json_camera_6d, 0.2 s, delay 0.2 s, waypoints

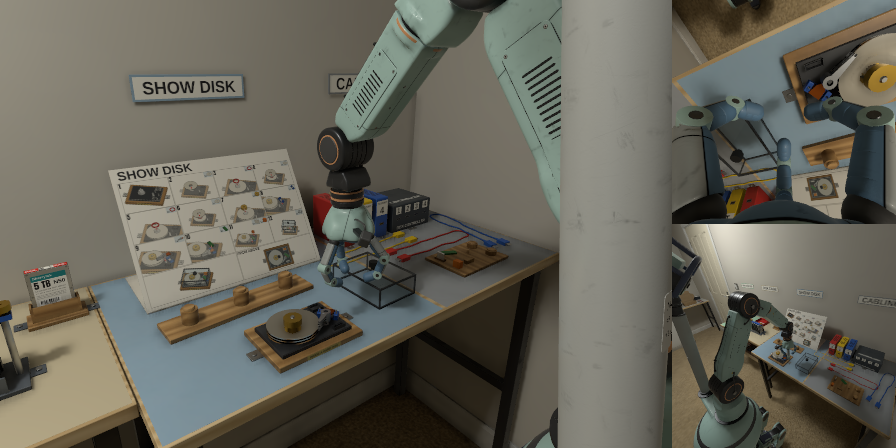R 27 105 804, 4 94 34, -97 -4 23, 48, tips 0 -32 133, 28 16 133, -28 16 133. Base. Camera 464, 0 -94 -35
{"arm": {"position": [0.027, 0.105, 0.804], "rotation": [-0.233, 0.336, -0.913, -0.972, -0.037, 0.234], "gripper": 0.048, "thumb": [0.000, -0.032, 0.133], "index": [0.028, 0.016, 0.133], "middle": [-0.028, 0.016, 0.133]}, "base": [0.000, 0.000, 0.000]}

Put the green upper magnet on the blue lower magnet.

{"arm": {"position": [0.114, 0.078, 0.889], "rotation": [0.025, 0.301, -0.953, -0.999, 0.047, -0.012], "gripper": 0.049, "thumb": [0.000, -0.033, 0.133], "index": [0.029, 0.016, 0.133], "middle": [-0.028, 0.016, 0.133]}, "base": [0.000, 0.000, 0.000]}
